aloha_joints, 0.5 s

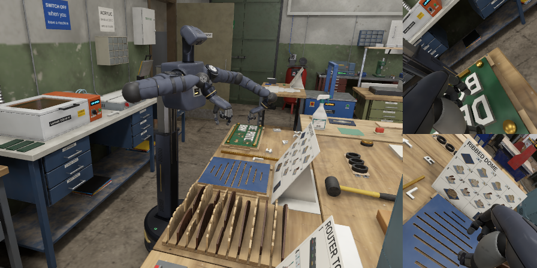R joints 82 86 -71 134 77 -67 34, 425 -291 271, 0 0 -100, 96 29 0, 19, tips 15 23 125, 15 71 125, 6 44 74, -10 40 66, -21 39 59. L joints 53 76 -73 90 100 -104 -150, 334 473 70, -2 0 -100, 96 29 -2, 38, tips 15 -10 124, 15 -83 125, 6 -43 74, -10 -40 65, -22 -39 59. Torso joints 780. Base. Camera 961 -1477 653, -46 83 -32, 87 49 2
[0.924, 1.323, -1.268, 1.565, 1.744, -1.824, -2.621, 0.40, 0.015, -0.010, 0.124, 0.015, -0.083, 0.125, 0.006, -0.043, 0.074, -0.010, -0.040, 0.065, -0.022, -0.039, 0.059, 1.426, 1.501, -1.242, 2.344, 1.340, -1.161, 0.601, 0.20, 0.015, 0.023, 0.125, 0.015, 0.071, 0.125, 0.006, 0.044, 0.074, -0.010, 0.040, 0.066, -0.021, 0.039, 0.059, 0.780, 0.000, 0.000, 0.000]

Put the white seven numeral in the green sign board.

[0.942, 1.295, -1.248, 1.305, 2.023, -1.657, -2.230, 0.40, 0.015, -0.011, 0.124, 0.015, -0.084, 0.125, 0.006, -0.044, 0.075, -0.010, -0.040, 0.066, -0.021, -0.039, 0.060, 1.426, 1.502, -1.241, 2.345, 1.342, -1.161, 0.600, 0.20, 0.015, 0.022, 0.124, 0.015, 0.071, 0.125, 0.006, 0.044, 0.074, -0.010, 0.040, 0.066, -0.021, 0.039, 0.059, 0.780, 0.000, 0.000, 0.000]
